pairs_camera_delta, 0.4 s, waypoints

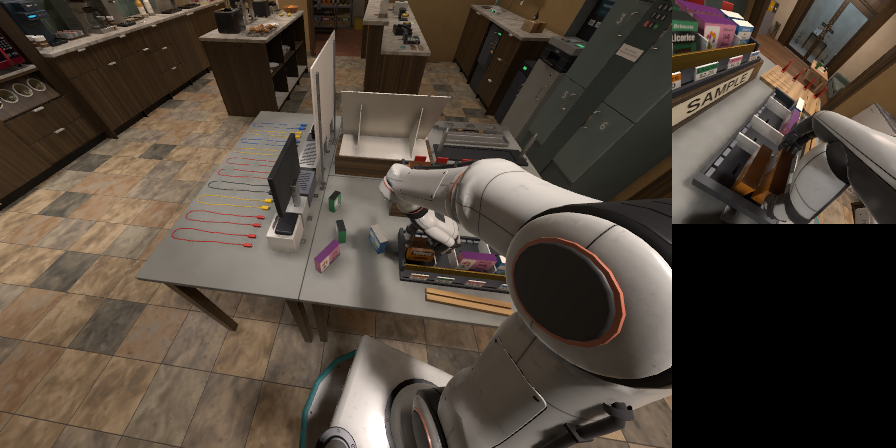R 290 69 730, 0 64 77, 99 10 -9, 76, tips 20 17 176, 33 114 178, 9 115 178, -14 61 79, -31 60 72. Base. Camera 712, 0 -63 -77

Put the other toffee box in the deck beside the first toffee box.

position x=+0 y=+16 z=+19 rotation rx=+0.5 ry=+0.0 rz=+0.0 grip=-15 thumb thumb_x=+1 thumb_y=+22 thumb_z=-3 index index_x=-1 index_y=-11 index_z=-1 middle middle_x=+0 middle_y=-10 middle_z=-2 ring ring_x=+0 ring_y=+0 ring_z=+0 little little_x=+1 little_y=+0 little_z=+1 | base forward=+0 left=+0 turn_left=+0.0
